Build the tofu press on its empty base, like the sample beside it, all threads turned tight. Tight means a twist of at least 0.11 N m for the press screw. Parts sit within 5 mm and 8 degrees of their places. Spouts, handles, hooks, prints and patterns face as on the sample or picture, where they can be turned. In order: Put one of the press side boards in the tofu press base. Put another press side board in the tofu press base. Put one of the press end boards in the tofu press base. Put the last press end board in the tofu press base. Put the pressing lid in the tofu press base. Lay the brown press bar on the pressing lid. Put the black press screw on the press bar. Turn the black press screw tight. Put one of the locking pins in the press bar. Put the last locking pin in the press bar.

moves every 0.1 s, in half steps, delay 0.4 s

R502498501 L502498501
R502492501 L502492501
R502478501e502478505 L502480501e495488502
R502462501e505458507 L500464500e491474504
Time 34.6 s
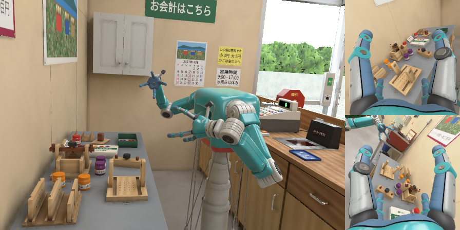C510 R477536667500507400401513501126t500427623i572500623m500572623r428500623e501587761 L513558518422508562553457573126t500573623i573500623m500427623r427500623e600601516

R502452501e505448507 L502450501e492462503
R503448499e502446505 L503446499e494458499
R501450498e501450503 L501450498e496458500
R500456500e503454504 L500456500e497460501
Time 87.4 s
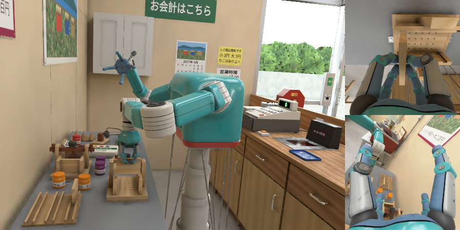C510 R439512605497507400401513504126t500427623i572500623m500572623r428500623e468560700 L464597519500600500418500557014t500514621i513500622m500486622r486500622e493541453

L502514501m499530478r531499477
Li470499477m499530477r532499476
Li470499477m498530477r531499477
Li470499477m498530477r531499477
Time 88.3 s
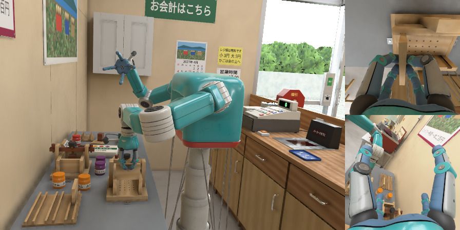C510 R439512605497507400401513504126t500427623i572500623m500572623r428500623e468560700 L464603519502600498418502556014t500514621i513500622m500486622r486500622e492544454

L500548500i470499477m498530477r531499477
L500540500i470499477m498530477r531499477
L502530501i470499477m498530477r531499477
L503514499i470499477m498530477r532499476
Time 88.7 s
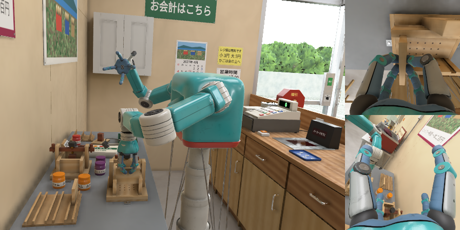C510 R439512605497507400401513504126t500427623i572500623m500572623r428500623e468560700 L464609519502600498418502556014t500514621i513500622m500486622r486500622e493546454

Li470499477m498530477r531499476
Li470499477m498530477r531499477
Li470499477m498530477r531499477
Lt500486492i477499485m498523485r524499485
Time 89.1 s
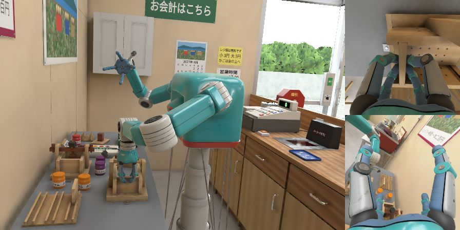C510 R439512605497507400401513504126t500427623i572500623m500572623r428500623e468560700 L464617519502600499418502557014t500514621i513500622m500486622r486500622e494552455

Lt500496498i493500497m499507497r508500497
Lt500501500i501500500m500499500r499500500e498494499
L500496500t500502500i502500500m500498500r498500500
Lt500503500i503500500m500497500r497500500
L502494501t500504500i505500500m500496500r495500500
L502488501t500509501i510500500m500491500r490500500
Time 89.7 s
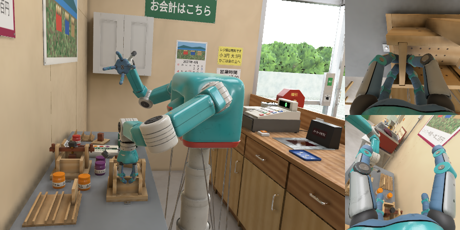C510 R439512605497507400401513504126t500427623i572500623m500572623r428500623e468560700 L464617519502600499418502557016t500515622i514500622m500485622r486500623e494552455

L502472501t500508501
L500454500t500505500i506500500r494500500
L496438498501500503500t500501500r498500500
L490428497502500505500
